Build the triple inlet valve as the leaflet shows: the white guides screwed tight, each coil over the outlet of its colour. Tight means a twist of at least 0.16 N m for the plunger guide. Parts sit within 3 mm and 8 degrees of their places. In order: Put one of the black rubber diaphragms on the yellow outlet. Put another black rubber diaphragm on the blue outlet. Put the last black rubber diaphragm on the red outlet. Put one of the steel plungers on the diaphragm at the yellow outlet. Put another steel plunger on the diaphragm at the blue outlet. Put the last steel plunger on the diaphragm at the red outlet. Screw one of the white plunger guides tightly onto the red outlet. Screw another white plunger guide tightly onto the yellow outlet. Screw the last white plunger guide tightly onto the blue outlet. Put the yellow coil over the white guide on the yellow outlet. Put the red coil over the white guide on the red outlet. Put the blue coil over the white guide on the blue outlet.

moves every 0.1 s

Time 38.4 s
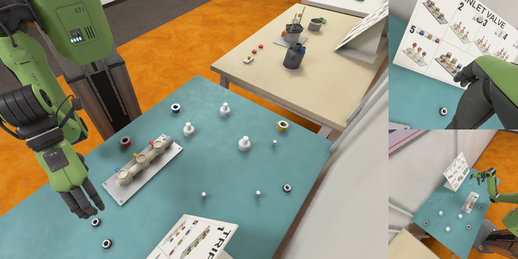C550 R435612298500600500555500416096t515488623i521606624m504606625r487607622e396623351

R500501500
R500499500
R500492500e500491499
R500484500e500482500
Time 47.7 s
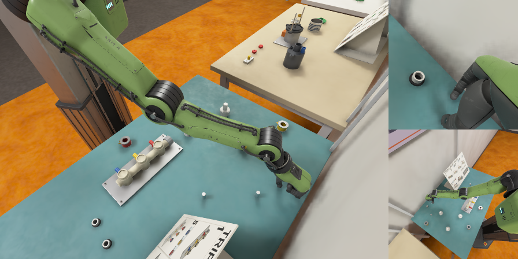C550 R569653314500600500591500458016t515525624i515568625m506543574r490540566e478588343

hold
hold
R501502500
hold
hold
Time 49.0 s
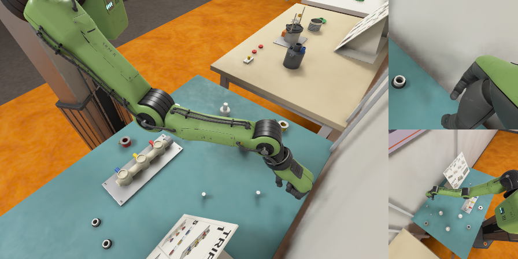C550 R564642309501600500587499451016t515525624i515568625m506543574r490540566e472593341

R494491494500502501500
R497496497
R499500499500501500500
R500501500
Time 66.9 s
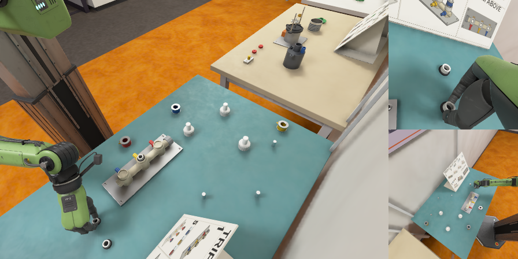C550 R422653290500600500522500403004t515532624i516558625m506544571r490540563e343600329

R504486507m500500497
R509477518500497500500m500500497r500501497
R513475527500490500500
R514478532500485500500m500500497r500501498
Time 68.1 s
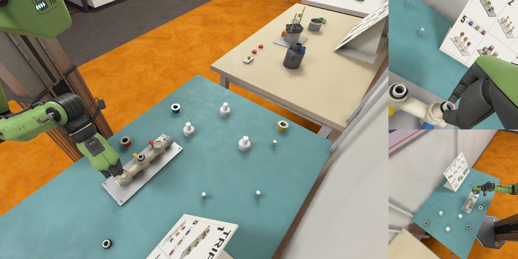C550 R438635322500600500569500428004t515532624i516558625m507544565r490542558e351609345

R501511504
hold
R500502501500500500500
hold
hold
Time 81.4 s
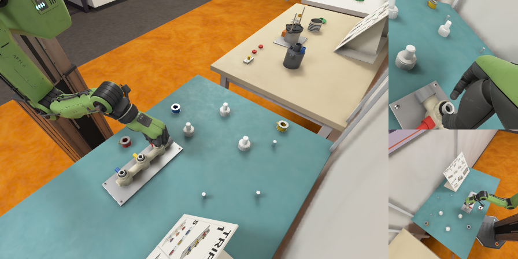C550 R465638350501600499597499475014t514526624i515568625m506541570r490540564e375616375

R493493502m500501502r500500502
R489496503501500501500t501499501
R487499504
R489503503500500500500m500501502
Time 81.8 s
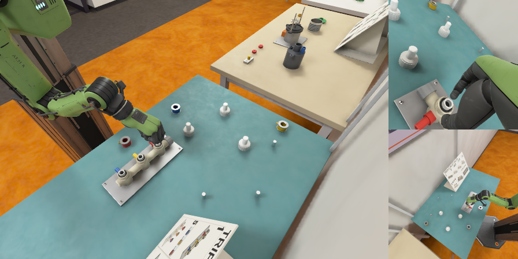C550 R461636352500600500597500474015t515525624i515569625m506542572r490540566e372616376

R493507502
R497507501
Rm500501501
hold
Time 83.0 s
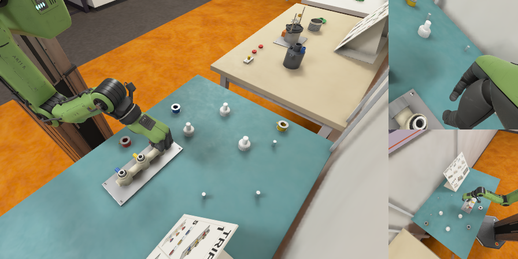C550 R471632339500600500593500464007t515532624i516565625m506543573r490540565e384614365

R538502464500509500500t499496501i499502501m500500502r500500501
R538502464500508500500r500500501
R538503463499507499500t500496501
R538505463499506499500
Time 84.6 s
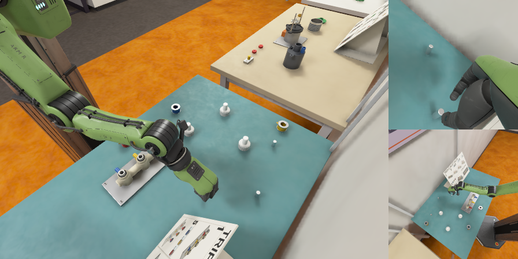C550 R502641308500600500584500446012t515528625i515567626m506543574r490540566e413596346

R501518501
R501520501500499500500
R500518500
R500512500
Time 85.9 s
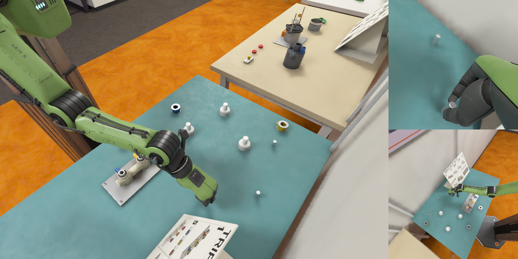C550 R503650308500600500585500447002t515535625i516559626m506543575r490540566e413596346

Rt500501499i500496499
Rt500505498i501494498m500500499r500500499
Rt501510496i502491496m500500497r500500497
Rt501514496i502489496
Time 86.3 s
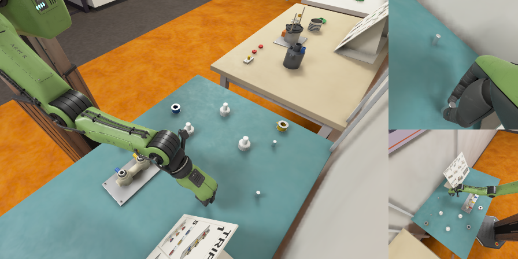C550 R503650308500600500585500447000t515535624i516557625m506543573r490540564e413596346

Rt501513496m500500497r500500497
R499497501t501512496m500500497r500500497
R499491501m500500497
R492485504m500500497r500500497
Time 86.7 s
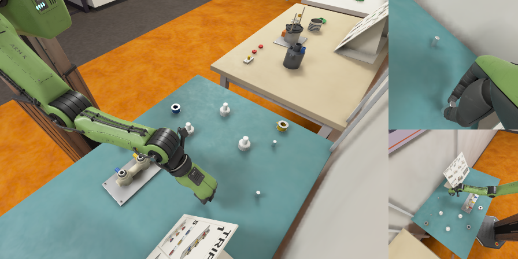C550 R502647308500600500585500447000t515536624i516558626m506544569r490540561e413597346

R480479510500501500500
R468478517t502511497m500500497r500501497
R460480521
R457483523m500500497r500501498
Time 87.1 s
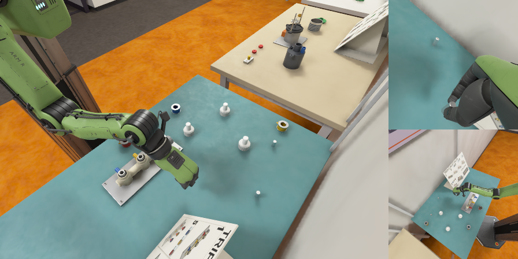C550 R488638316500600500585499447000t515536624i516558626m506544566r490541557e400605349

R456485523
R456487524m500501498r500501499
R456487524
R455487524500499501500
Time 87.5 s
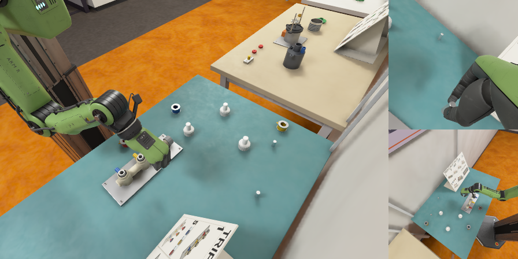C550 R469631327501600500585499447000t515536624i516558626m506545564r490542556e384612354

R455489524500498501500
R460494522
R468501518501498501500
R479507512
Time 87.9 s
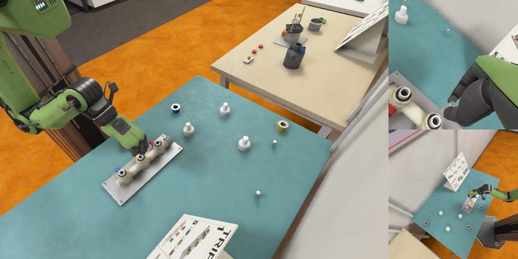C550 R453629336500600500586500449000t515536624i516558626m506545564r490542556e369615359

R490511507500498500500
R497510503500499500500
hold
hold
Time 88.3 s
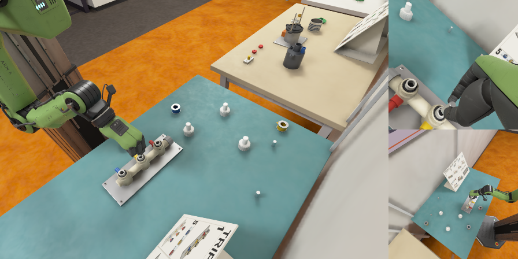C550 R451632337500600500587500450000t515536624i516558626m506545564r490542556e364615361

hold
R500502500500499500500
R500503501499498499500
R500504501498498498500
R500505501498498498500
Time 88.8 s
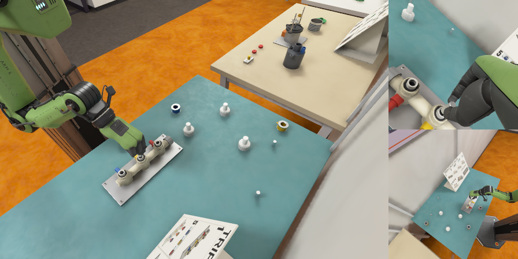C550 R452633337502600498588498453000t515536624i516558626m506545564r490542556e363615361

R500506500
R500506500500499499500
R500506500
R500506501
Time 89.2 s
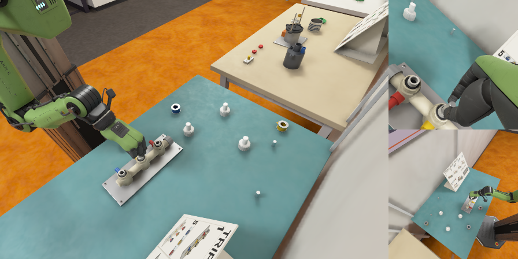C550 R452635337503600498588496454000t515536624i516558626m506545564r490542556e361615362

R500505501
R500505500
hold
R500502500
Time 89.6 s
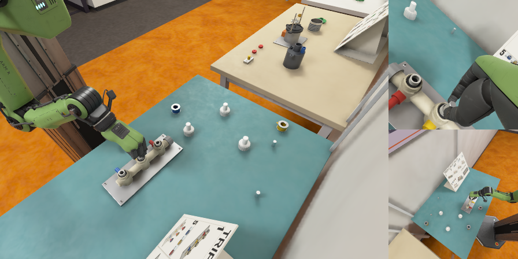C550 R451636337503600498589496454000t515536624i516558626m506545564r490542556e361615362

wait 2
Rt501506498i501494498
Rt501500500i500499500
Rt500498500i500501500
Rt500497500i500503500
R500501500t500497500i500504500
Rt500494500i499507500m500500502r500499502
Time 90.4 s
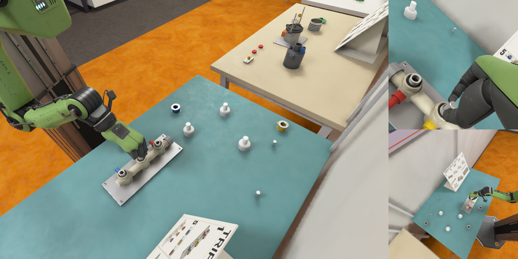C550 R451636337503600498589496454005t515533624i516561626m506545564r490542556e361615362

Rm500498504r500499505
Rm500499503r500498506
Rm500498505r500499506
Rt500499500m500498504r500499505
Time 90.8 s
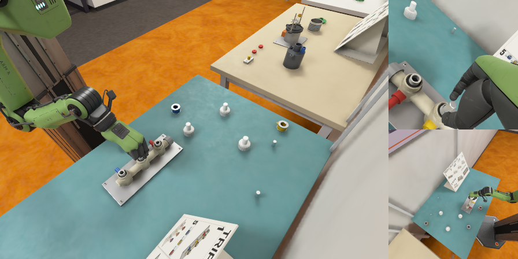C550 R451636337503600498589496454012t515528624i515567626m506543567r490540562e361615362

Rm500499504r500500503
R500500500
R500496500m500501502
R501490500
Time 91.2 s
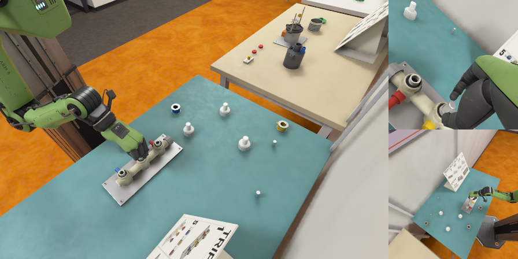C550 R451635337503600498588496454012t515527624i515567626m507542572r490540566e361615362

R508487494500502501500m500501502
R518488485500505501500
R529495476501507501500
R537505469501507501500
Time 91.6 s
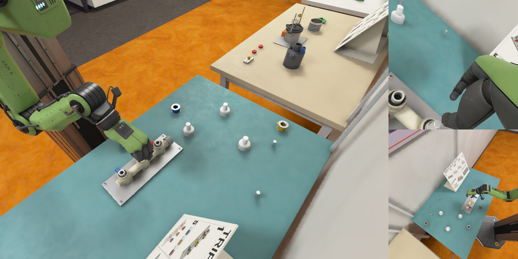C550 R458631331502600498585498448013t515527624i515567626m507543574r490540566e371614356

R541512466500507501500
R541515465500506500500
R538516467500505500500
R533515470500505500500
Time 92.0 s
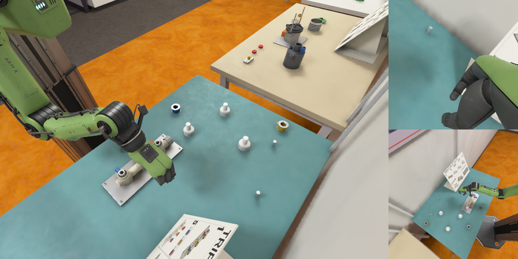C550 R475636316500600499580500440013t515527624i515567626m507543574r490540566e387609349

R526512477500504500500
R517508485500502500500
R508505492
hold
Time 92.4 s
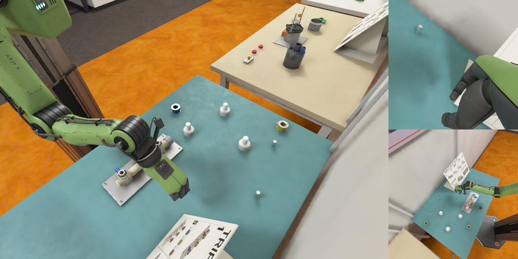C550 R483640308500600500578501437013t515527624i515567626m507543574r490540566e395606345

R500501499
hold
hold
B503500501
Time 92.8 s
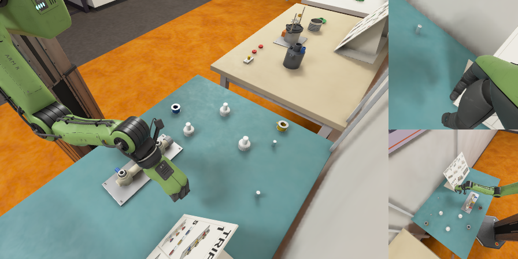C550 R484640308500600500578500438013t515527624i515567626m507543574r490540566e395606345

B513500504
B528500506
B541500504
B551499504
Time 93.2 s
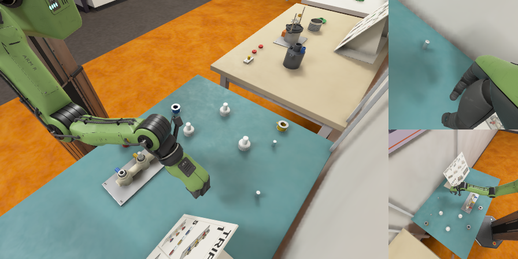C550 R497639310500600500580500440013t515527624i515567626m507543574r490540566e408606343

B557499507
B560499510
B557499512
B552499512
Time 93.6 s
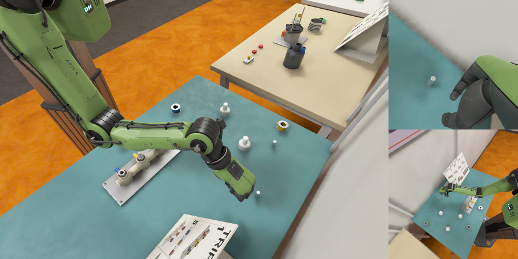C550 R530640307500600500583500444013t515527624i515567626m507543574r490540566e435606338

B544499511
B532499509
B518499505
hold
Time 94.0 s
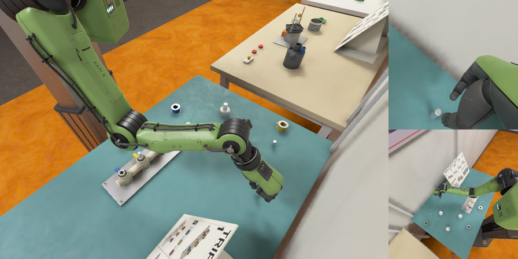C550 R544641307499600500584501445013t515527624i515567626m507543574r490540566e451606336

hold
hold
hold
hold
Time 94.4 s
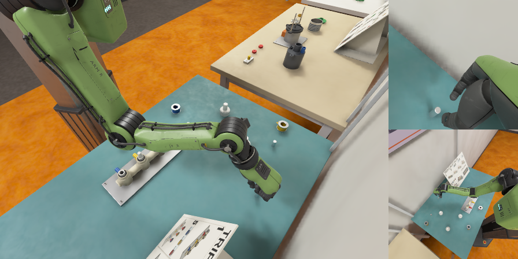C550 R543640307500600500584500446013t515527624i515567626m507543574r490540566e451606336

hold
hold
hold
hold
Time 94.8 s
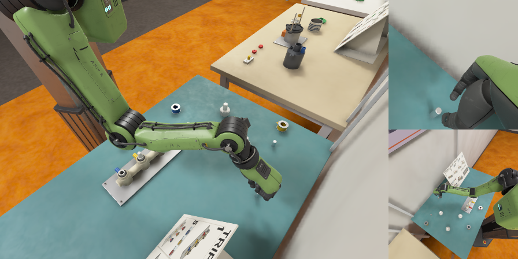C550 R543640308500600500584500446013t515527624i515567626m507543574r490540566e452606336

hold
R502507502500499500500 B500500500
R502513503500498500500
R501519503500498500500
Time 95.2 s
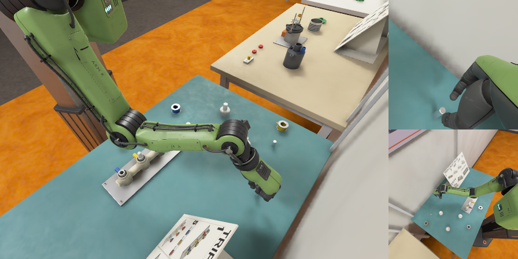C550 R544643308500600500585500447013t515527624i515567626m507543574r490540566e452606337

R501522502
R501518501500499500500
R500512500
R500507500
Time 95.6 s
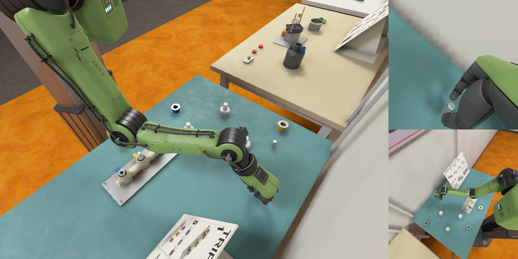C550 R544650309500600500586500448013t515527624i515567626m507543574r490540566e451606338

hold
hold
hold
Rt500505500i500493500
hold
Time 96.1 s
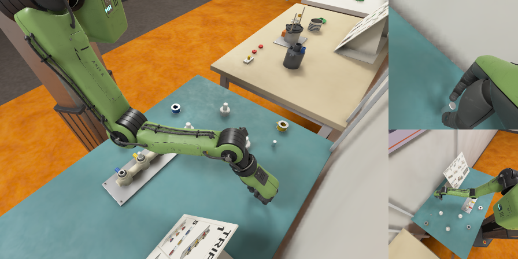C550 R544650309500600500586500448008t515530624i515563626m507543574r490540566e451606338

Rt500505500i500493500
Rt500505500i501493500
Rt500504500i501493500
hold
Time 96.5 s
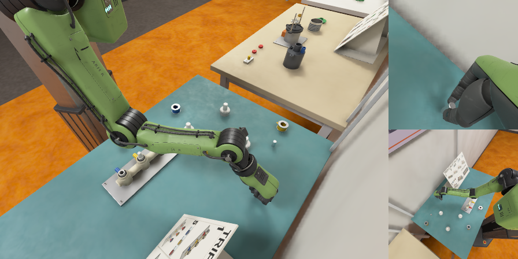C550 R544650309500600500586500448002t515533625i516557627m507543574r490540566e451606338

Rt500504498i501493497
Rt501509497i502490496m500500498r500500498
Rt501513496i502488495m500500497r500500497
Rt502513496m500500497r500500497
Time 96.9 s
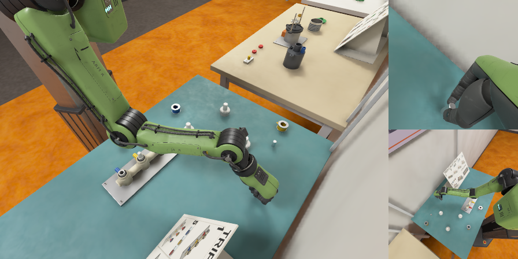C550 R544650309500600500586500448001t515534624i516556626m507543571r490540563e451606338

R500498500t502513496m500500497r500500497
R500492500m500500497r500500497
R500481500500501500500t502512497m500500497r500500497
R500468499500502500500
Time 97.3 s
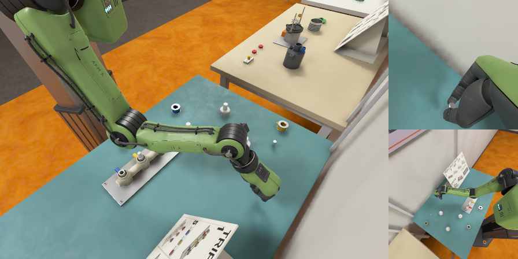C550 R544644309500600500585500447000t515534624i516556626m507543568r490540560e451606337

R499463498500503500500m500500497r500501497
R498464497500504500500
R498471496500504500500t502512496m500500497r500501498
R498482496500504500500
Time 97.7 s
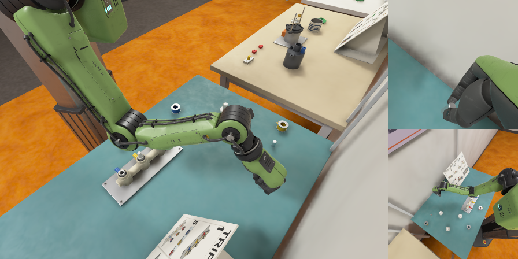C550 R543630307500600500582500443000t515534624i516556626m507543565r490541557e453604334

R499491497m500501498r500501499
hold
hold
hold
